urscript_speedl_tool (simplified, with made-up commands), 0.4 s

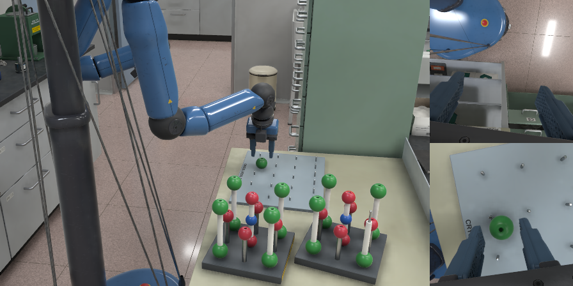R 153 692 1486, 6 96 28, 98 0 -20, 47. L -186 613 1666, 0 100 0, 27 0 96, 94. Base. Camera 761, 0 41 91, 100 0 0

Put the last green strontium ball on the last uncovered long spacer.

right: speedl(in_tool([-0.007, -0.004, 0.035, 0.00, 0.00, 0.00]), a=5)
right: rq_move(128)
left: speedl(in_tool([0.000, 0.000, 0.000, 0.00, 0.00, 0.00]), a=5)
left: rq_move(0)
set_base([0.000, 0.000, 0.000])
